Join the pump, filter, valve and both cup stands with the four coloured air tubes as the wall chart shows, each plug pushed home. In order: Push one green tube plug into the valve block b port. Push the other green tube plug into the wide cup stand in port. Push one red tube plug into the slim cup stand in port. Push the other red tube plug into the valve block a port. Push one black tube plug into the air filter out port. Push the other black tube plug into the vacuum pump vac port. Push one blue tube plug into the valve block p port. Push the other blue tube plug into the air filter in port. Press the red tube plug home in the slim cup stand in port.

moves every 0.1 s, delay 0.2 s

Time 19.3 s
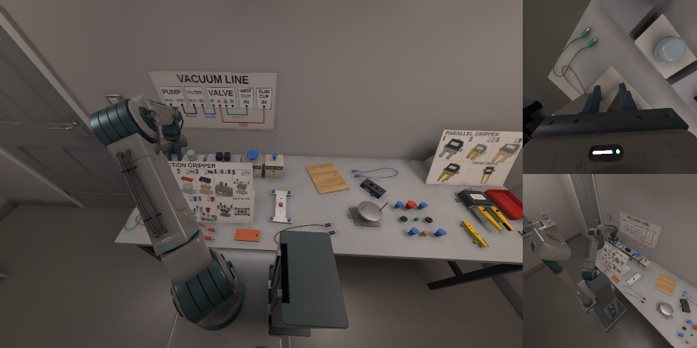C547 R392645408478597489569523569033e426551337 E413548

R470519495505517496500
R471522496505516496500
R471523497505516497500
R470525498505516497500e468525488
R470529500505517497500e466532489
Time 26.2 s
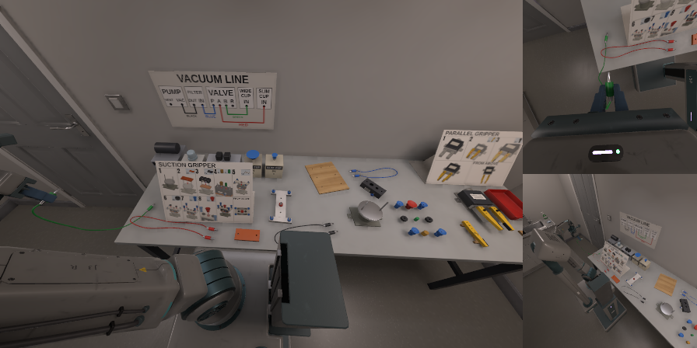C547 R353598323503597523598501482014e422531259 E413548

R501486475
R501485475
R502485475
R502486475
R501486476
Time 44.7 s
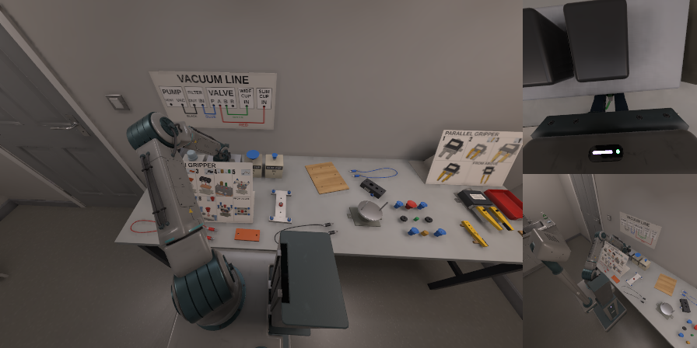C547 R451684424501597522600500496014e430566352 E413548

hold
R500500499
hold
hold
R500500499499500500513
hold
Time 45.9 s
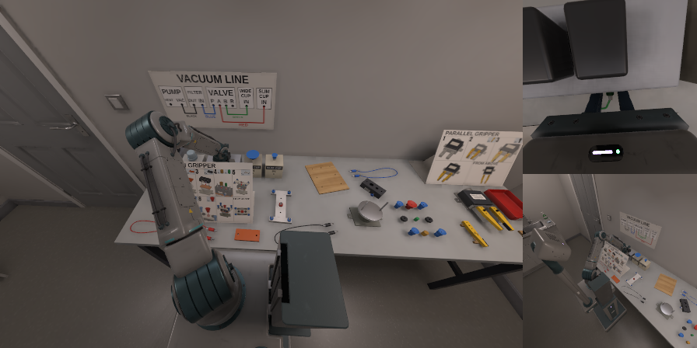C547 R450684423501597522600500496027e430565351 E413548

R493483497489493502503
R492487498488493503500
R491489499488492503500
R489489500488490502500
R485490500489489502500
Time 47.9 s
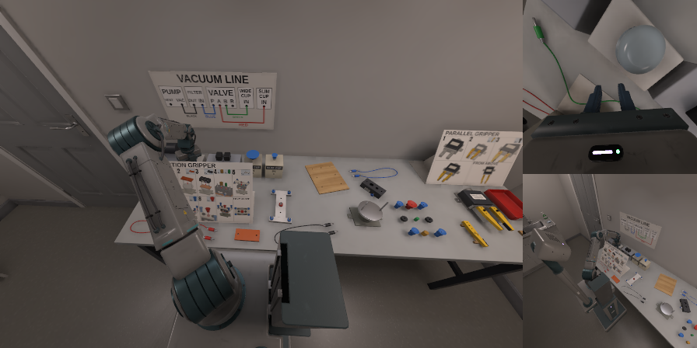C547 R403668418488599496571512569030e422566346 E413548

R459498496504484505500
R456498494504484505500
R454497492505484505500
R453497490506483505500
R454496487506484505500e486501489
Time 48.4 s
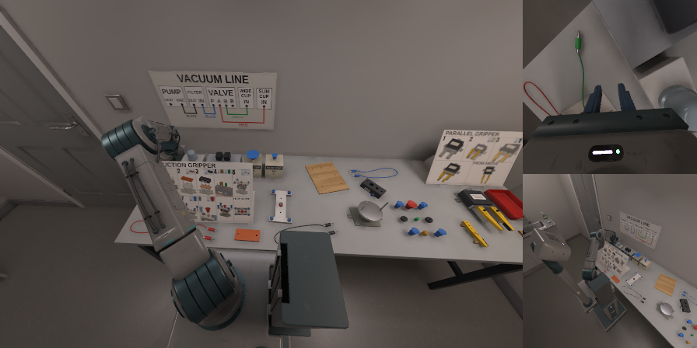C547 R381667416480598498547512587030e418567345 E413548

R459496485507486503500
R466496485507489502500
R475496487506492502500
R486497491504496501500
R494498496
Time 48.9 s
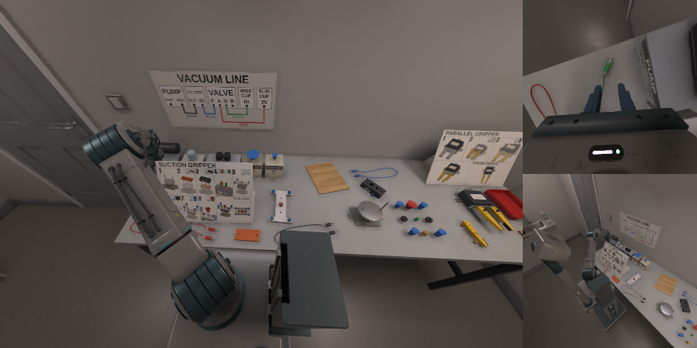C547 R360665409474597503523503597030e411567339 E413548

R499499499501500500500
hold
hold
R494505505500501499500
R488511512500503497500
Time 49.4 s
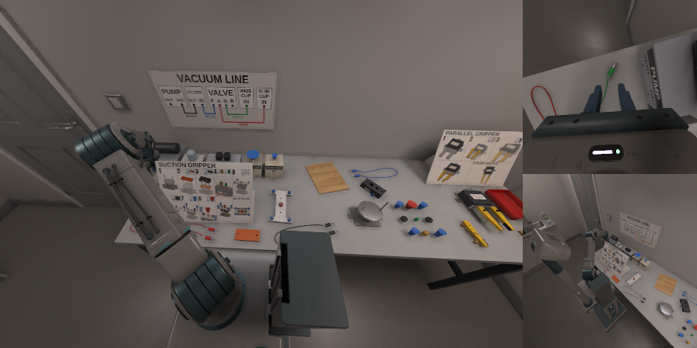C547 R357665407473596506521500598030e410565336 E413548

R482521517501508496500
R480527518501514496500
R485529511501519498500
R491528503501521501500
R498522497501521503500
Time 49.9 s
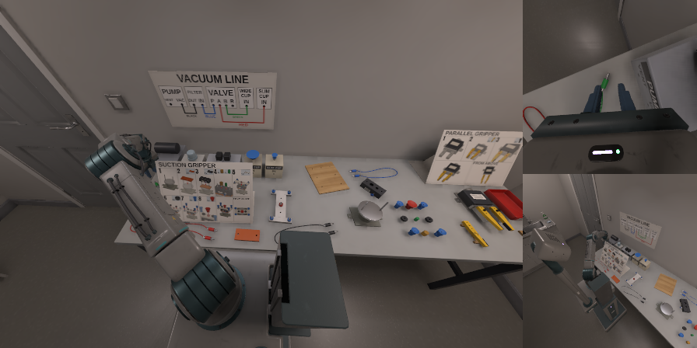C547 R350674414480598510535498593030e404579339 E413548

R502517493501518503500
R504513492502515503500
R505511492502513503500
R505509493501511502500
R504507494501509502500
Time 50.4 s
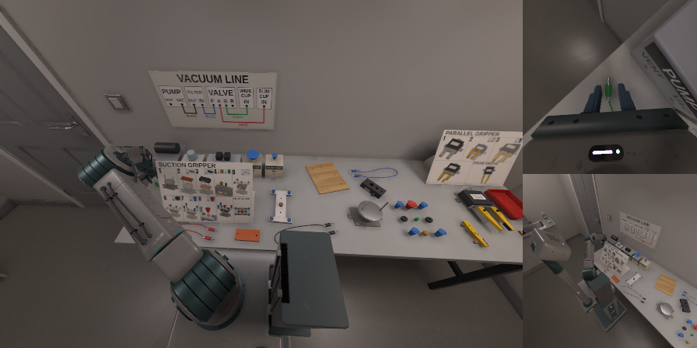C547 R350684411480596518564499577030e398583335 E413548

R502504496
R501501498500502500500
hold
hold
hold
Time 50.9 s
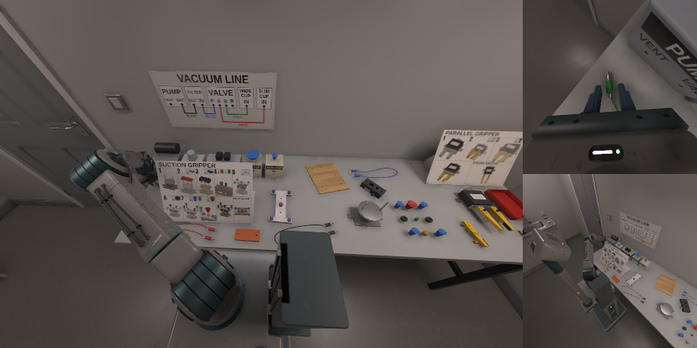C547 R351687409480596521572500569030e397582332 E413548

R499502499
R499504499
R499505499
R500504500
R500505500
R500505499
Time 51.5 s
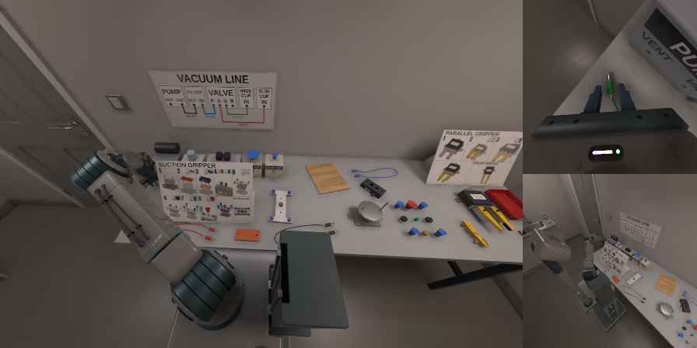C547 R351688409480596521572500569030e397583332 E413548

R500505499
R501505500
R501505500
R500504500
R500504500
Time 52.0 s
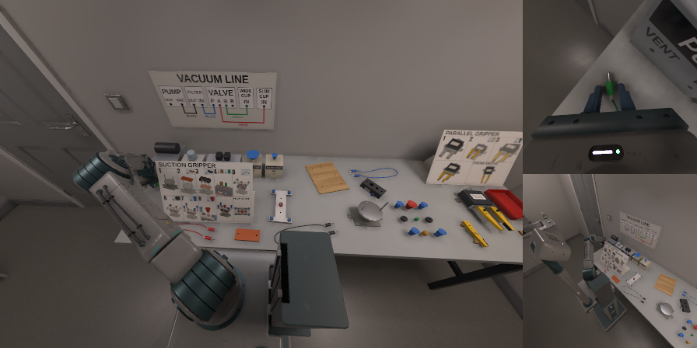C547 R351691409480596521572500569030e396584333 E413548

R500504500
hold
R500500500
hold
hold
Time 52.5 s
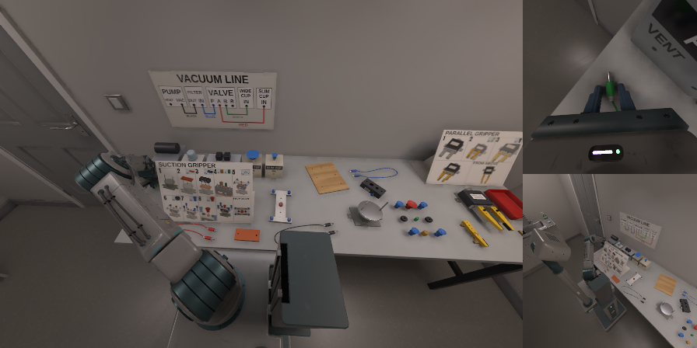C547 R350692409480596521572500569030e396585333 E413548

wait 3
R500500500500500501470
hold
hold
R500500500
hold
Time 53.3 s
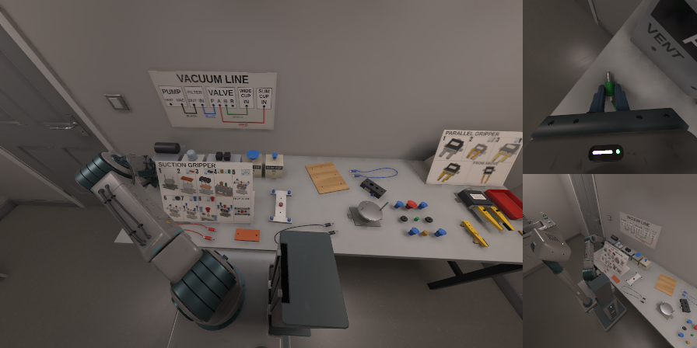C547 R351692409479596521572501569014e397585334 E413548

hold
R500493501500501499500
R501485501499501499500
R502479502498502498500
R505477504497503497500
R506470507495504495500
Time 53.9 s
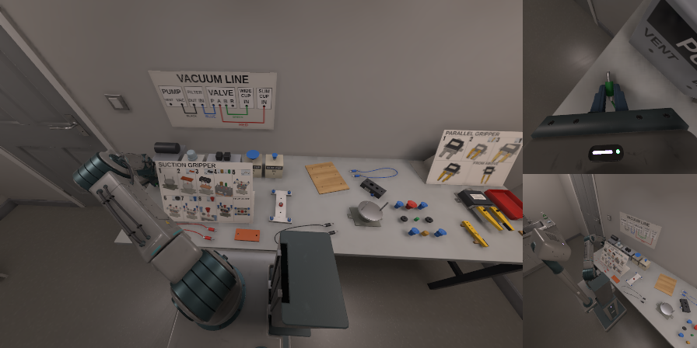C547 R351688409480596520573500568014e397583333 E413548

R509462509493506493500
R514454511491508492500
R518452512489509492500
R525458511489508494500
R531468507490506496500
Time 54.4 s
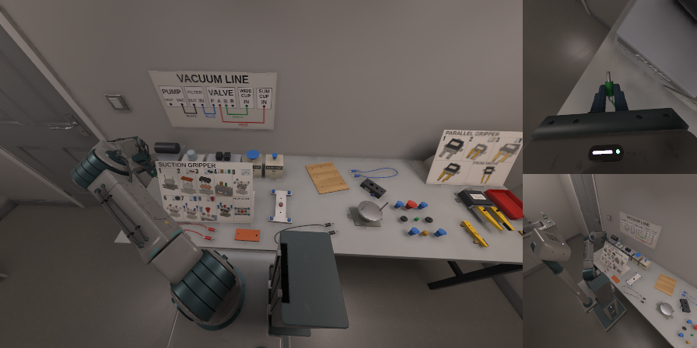C547 R355672413491599512579499561014e398581334 E413548

R534477504491504498500
R536485502493503500500
R540492501494503501500
R544494500494502502500e517482505
R548497499494501504500e519482506
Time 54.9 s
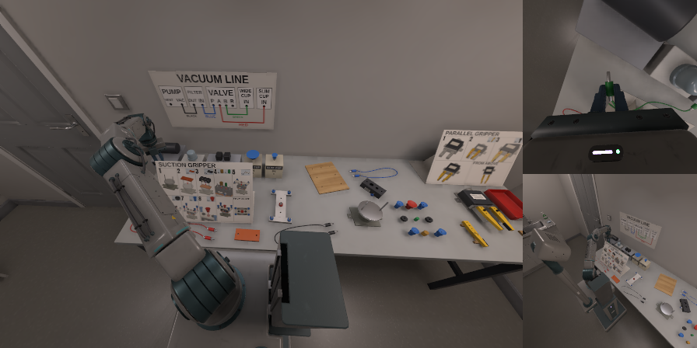C547 R371656417498600496585504553014e407577341 E413548

R551500499494500505500
R553503497495500505500
R553505497495500504500
R552505497495500504500
R552505497495500505500
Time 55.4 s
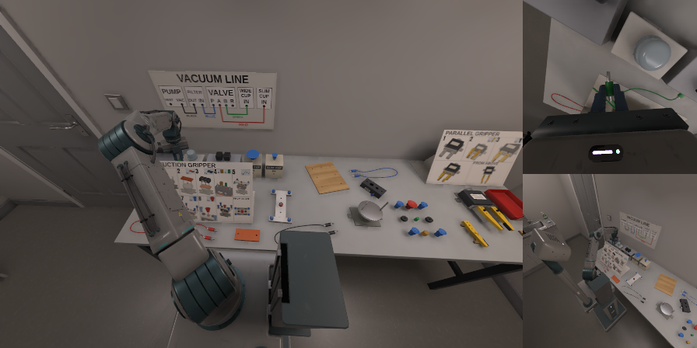C547 R397655416491599486585515550014e418566344 E413548

R553505497495499506500
R553505497495499505500
R552505497496500505500
R551506497496500505500e526502512
R550505497496501505500
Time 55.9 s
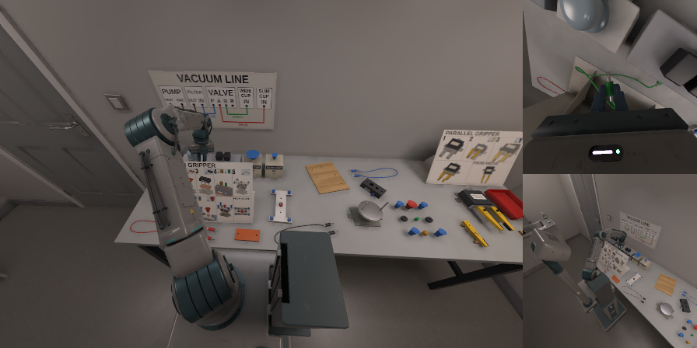C547 R425658415482596477583527549014e433562350 E413548

R548506497496501504500
R545506497497502504500
R544507497499503504500
R542508497500505504500
R541509498501507503500
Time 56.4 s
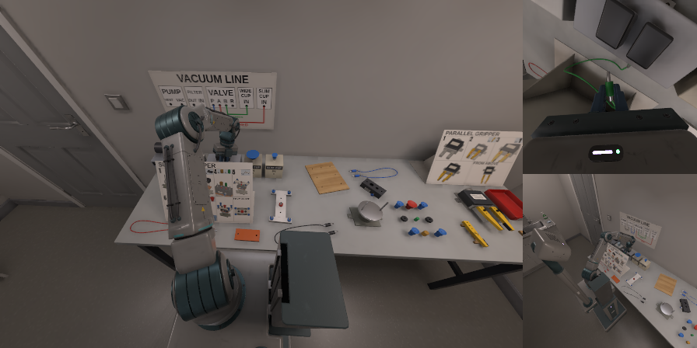C547 R451661414474592471581537546014e448564357 E413548

R538510498502509503500
R535511498503511502500
R531512498505514501500
R527512499507516500500
R522512499508517500500
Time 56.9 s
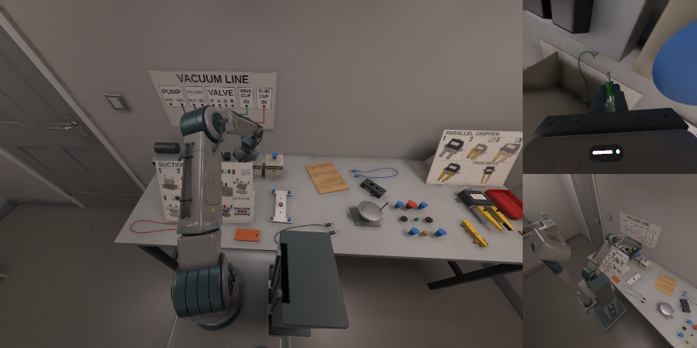C547 R472666413465591478584541535014e462565360 E413548

R519512499508517499500
R517512500508516498500e505493496
R516512500507516497500
R513516500507515497500
R509519501507514497500
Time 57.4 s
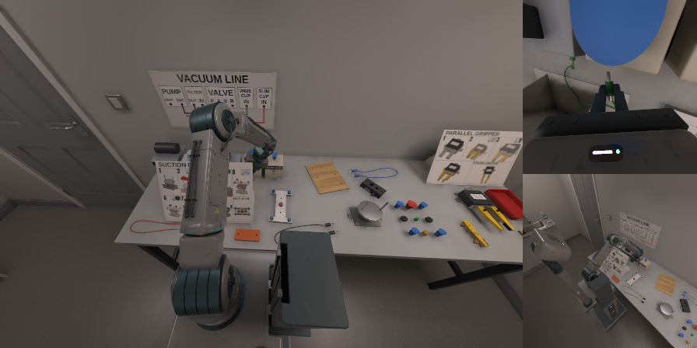C547 R483673413462592501591538514014e468561358 E413548

R502520502505511498500
R496518503503507499500
R496512502
hold
hold
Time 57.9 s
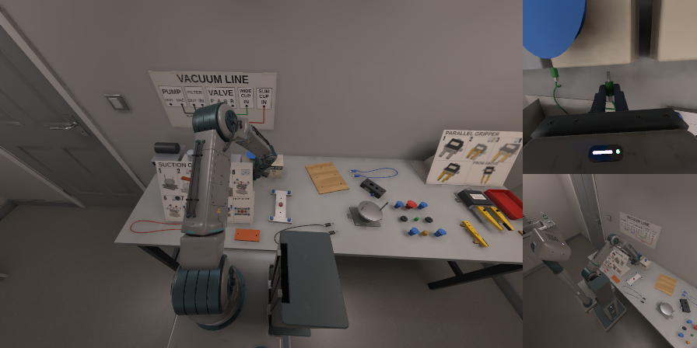C547 R486682414467593519594534497014e470562358 E413548

hold
R500500503501501500500
R500500506503501500500
R500500506503501500500
R500500505502501500500
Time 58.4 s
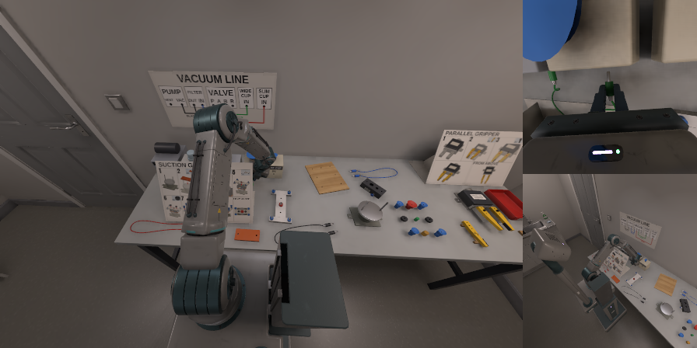C547 R486683415467592520594534496014e470562358 E413548

hold
R500500501501500500500
hold
hold
hold
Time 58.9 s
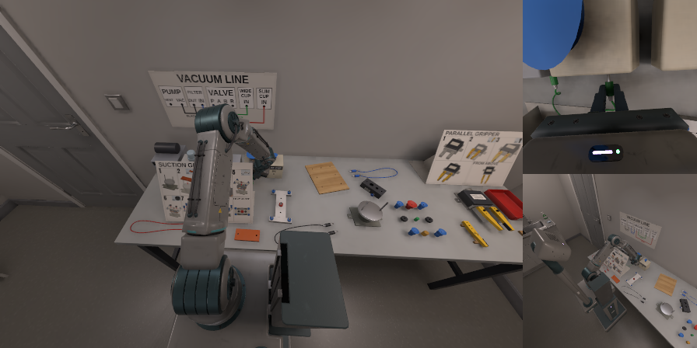C547 R486684417468592523594534496014e471562358 E413548

R500500501
R500501503501500500500
R500501504502501500500
R500501505503501500500
R500500505503501500500
R500501506503501500500
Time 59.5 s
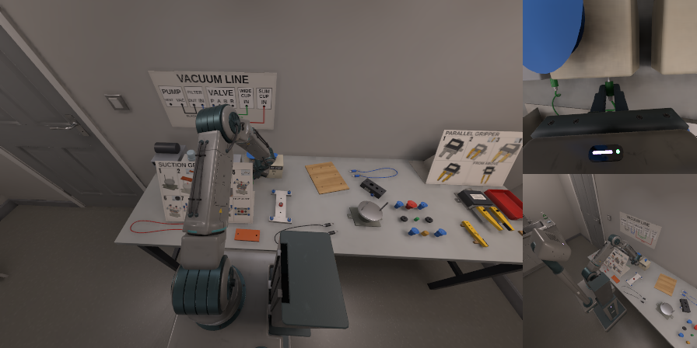C547 R486684418468591525594534496014e472563359 E413548

R500501506
R500501507502501500500
R500500508
R500500507
R500500508501500500500
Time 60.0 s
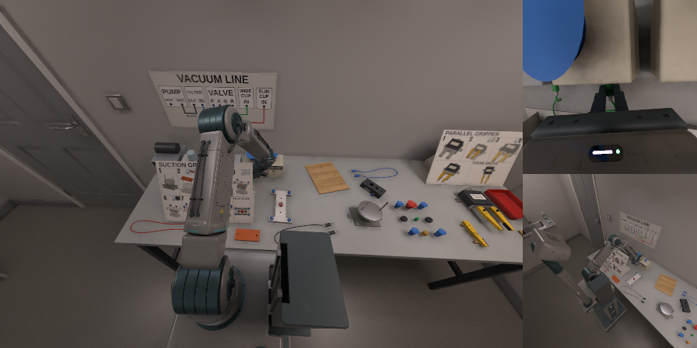C547 R486684421468590529594535497014e473563359 E413548

R500500510
R500500511502501499500
R500500510
hold
R500500508
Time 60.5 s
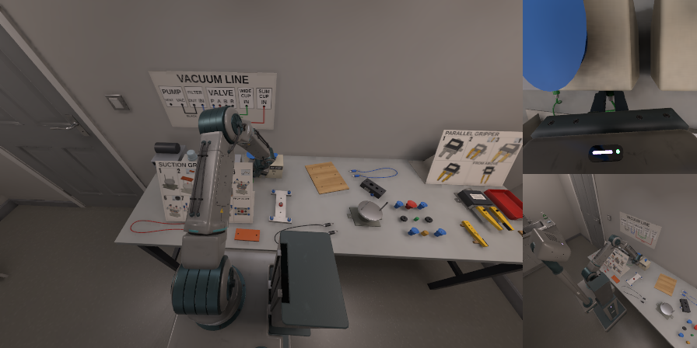C547 R486684423468590529594534496014e473564360 E413548

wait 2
R500500503501500500500
R499500499500500500500
hold
R499500498
hold
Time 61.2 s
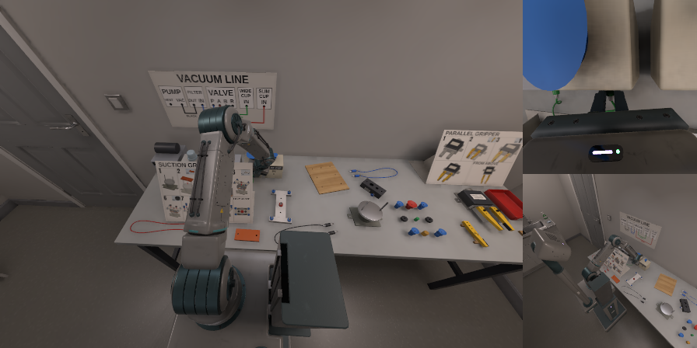C547 R486684422468590530594534496014e473563359 E413548

hold
R500500500500500500500
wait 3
R500500500500500500513
hold
hold
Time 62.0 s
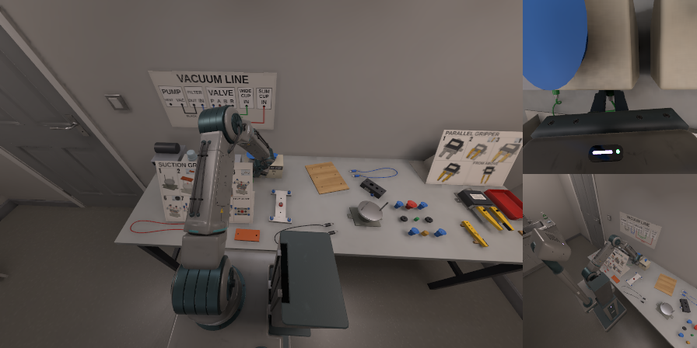C547 R486684422468590530594534496014e473563359 E413548

hold
R501497498
R503491493499500500500
R507486488
R512483483499501501500
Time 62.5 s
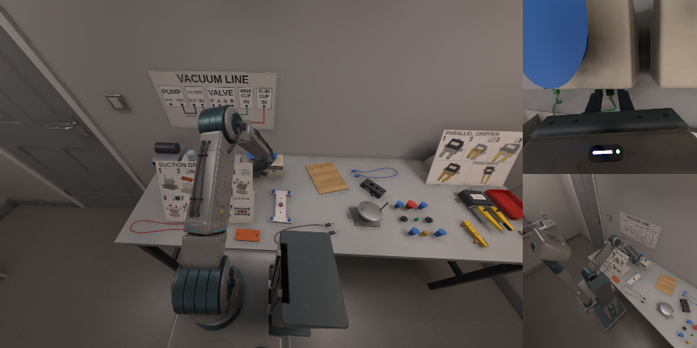C547 R487683421468590530594534496027e473562358 E413548

R517483481498503502503
R521484478497504502500
R524484475497505502500
R529481470497506502500
R533478465496508502500
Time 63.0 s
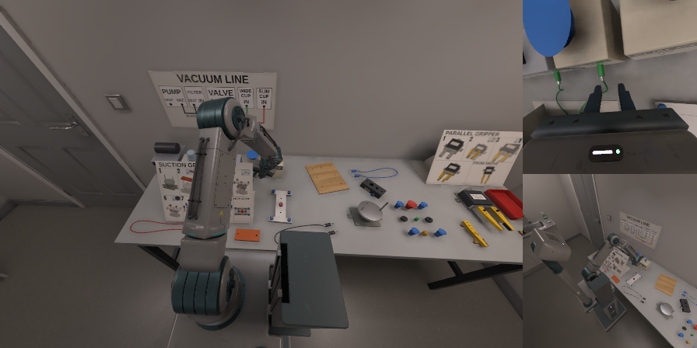C547 R494675412468590528593536491030e475555354 E413548

R531476460496511501500
R524476457496515498500
R511476456496520494500
R497478457496524491500
R485481461495526488500
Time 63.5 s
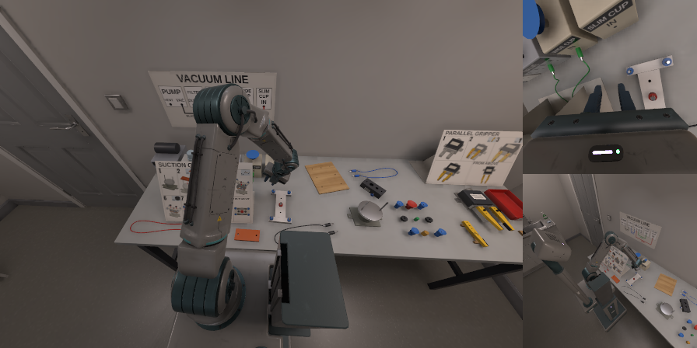C547 R509663392474592529589535469030e480544343 E413548

R478485465495525487500
R474489471494523487500
R474492475494520488500
R475494481495517490500e450498482
R476497483496516491500e447505488
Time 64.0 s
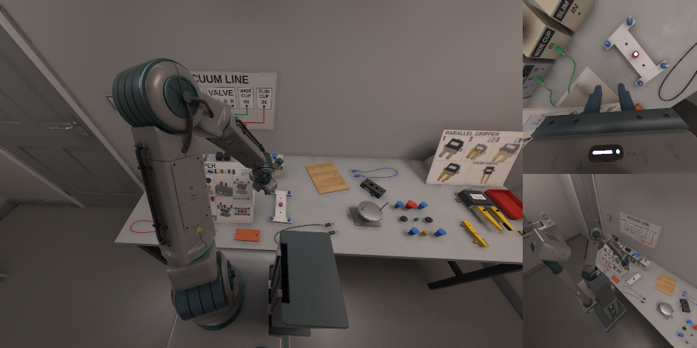C547 R500655373506596526571514431030e462528323 E413548

R476499483495516492500e438514491
R471502481495517493500e428523491
R463506479495520494500
R458512477495522494500
R455519477496523496500
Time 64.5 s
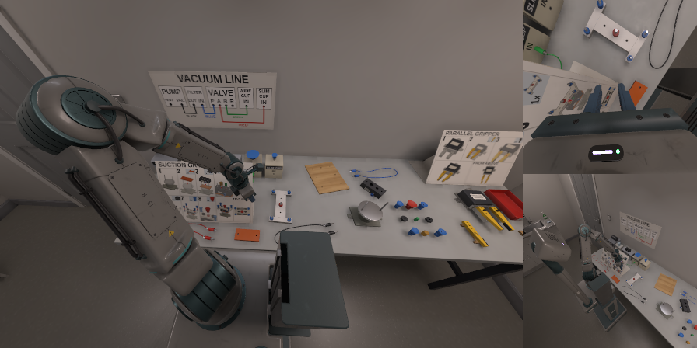C547 R487654363525596512548499412030e432532315 E413548

R454525479498523498500
R455530481500521499500
R456534484502519500500
R457536487503518501500
R460536489504517501500
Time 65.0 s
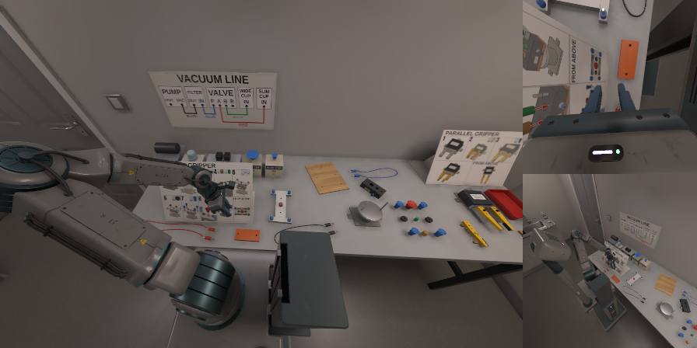C547 R461669350533594496506494400030e395557303 E413548

R463535490504515501500
R468530491503513501500e482525487
R475522493503510501500
R484514495502506501500
R492507498501503501500
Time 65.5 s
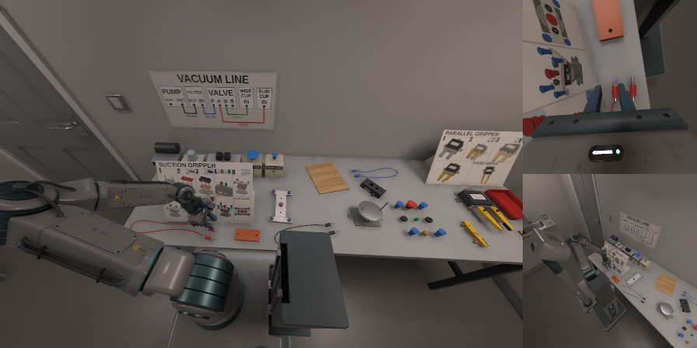C547 R444684345531595493482499402030e385570298 E413548

hold
hold
hold
R500501500
R500503499500499500500
R501504498500498500500
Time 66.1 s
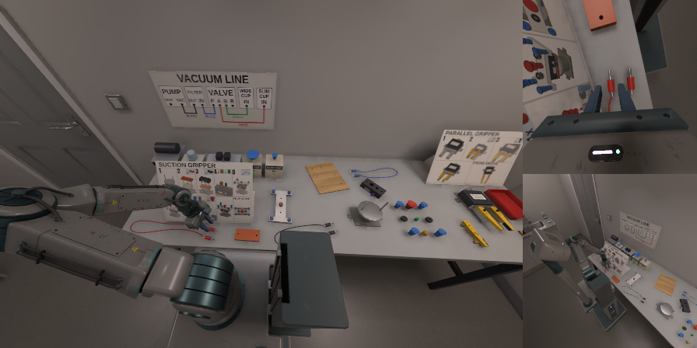C547 R440687344530595493477500403030e384572296 E413548

R501505498499498500500
R501505499
R500505500
R500504500
R500504500
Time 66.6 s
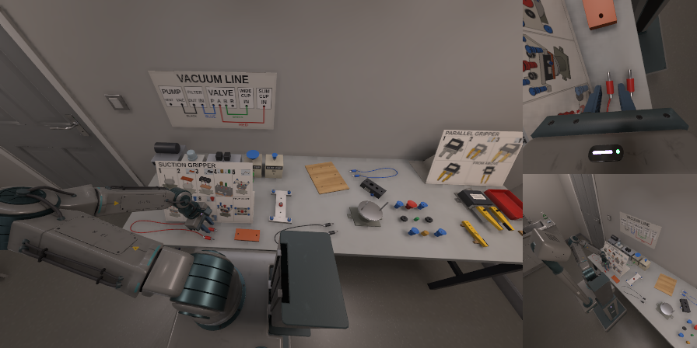C547 R441689344530595493480499402030e383574297 E413548

R500505500
R500505500
R500505500
R500504500
R500504500
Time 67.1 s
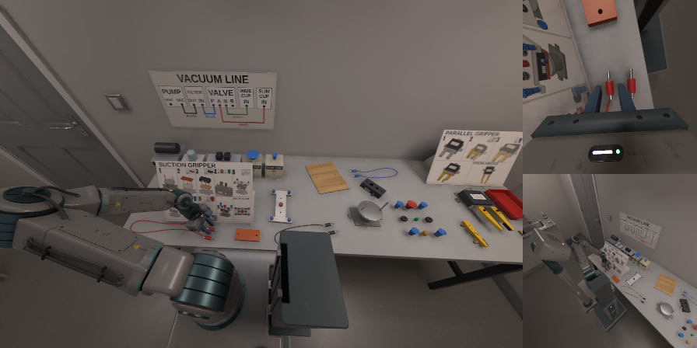C547 R441692344530595493480499402030e383575298 E413548

R500504500
R500503500
R500500500
hold
hold
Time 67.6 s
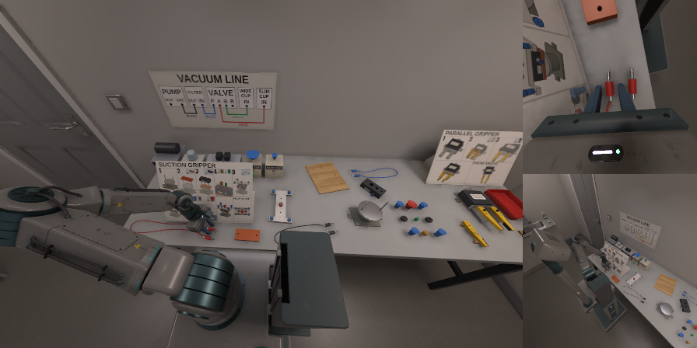C547 R441693344530595494480500402029e383576299 E413548

hold
hold
hold
R500500500500500500470
hold
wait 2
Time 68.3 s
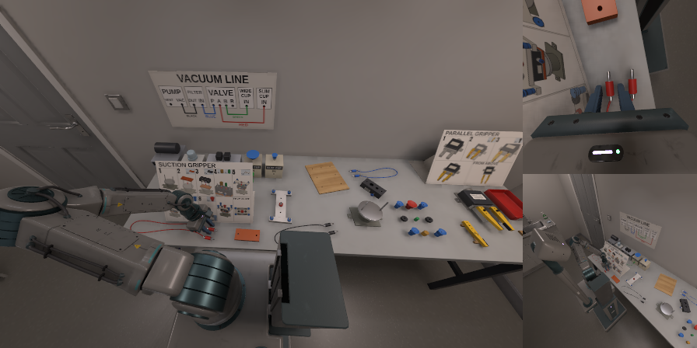C547 R441693344530595493480500402014e383576299 E413548

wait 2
R501488500
R503475500
R513465501497498500500
R524460502494495501500
R534460503492493501500
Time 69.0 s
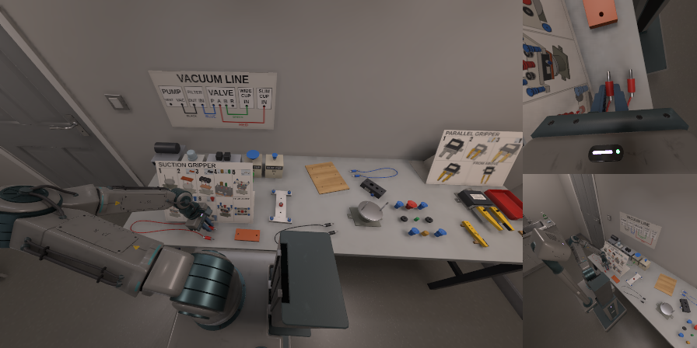C547 R441688344530595494480500402014e384572297 E413548

R540462503491492501500
R543465504491491500500
R546467505491491500500e521484523
R548471506493489500500e522485522
R550474507496488500500e525483521
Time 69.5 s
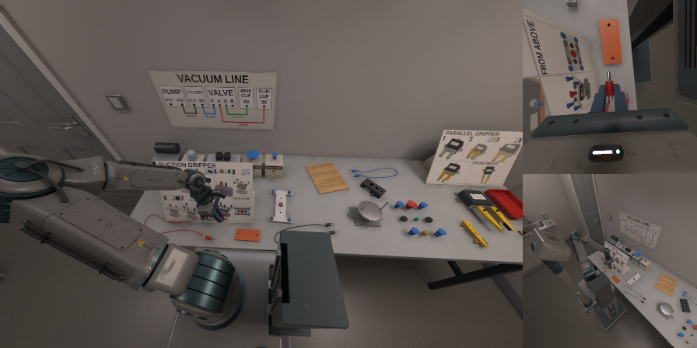C547 R461666346529594484494485401014e397556307 E413548

R552478508499487499500e529480520
R554482509501486499500e534478520
R554486509503485500500
R555488510504484500500
R555488510505484501500
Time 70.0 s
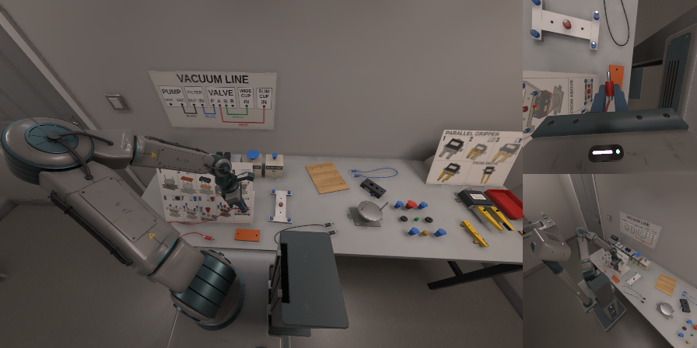C547 R486655350533593486515480403014e410547316 E413548

R554488511505484501500
R554489512505484501500
R552492514505483502500
R546499523504479502500e562488506
R536507532504476502500e554498512
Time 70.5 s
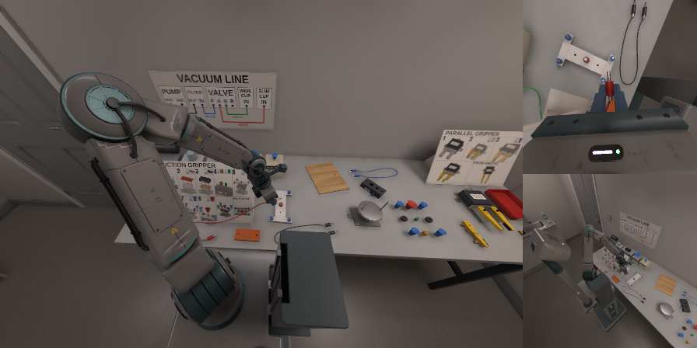C547 R514649356532595503543488410014e441532322 E413548

R515518540503475502500e546505515
R496526544503476501500
R484531545502478501500
R478532545501479501500
R478532546501479501500
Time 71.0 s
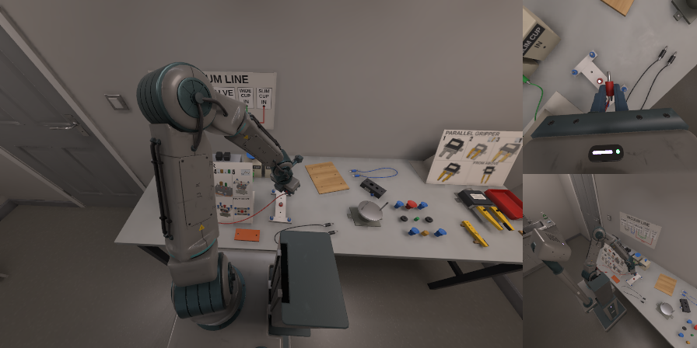C547 R528654373524595520576495435014e467531328 E413548

R480530547501477502500
R484528549501474503500
R487528549501473503500
R491529543501478503500
R493529534501483503500
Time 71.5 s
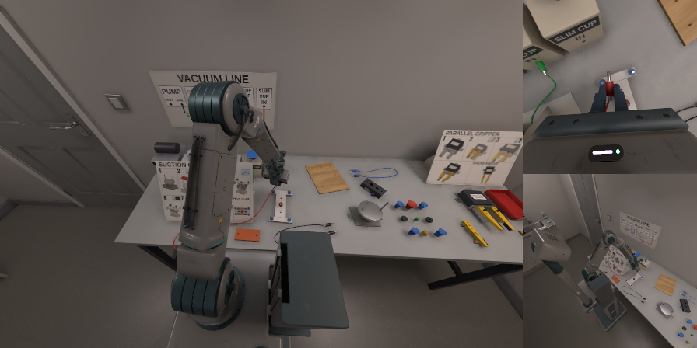C547 R519671400510595530597497475014e484545343 E413548

R495526522501490502500
R497521512500496501500
R497512505
R497505501
hold
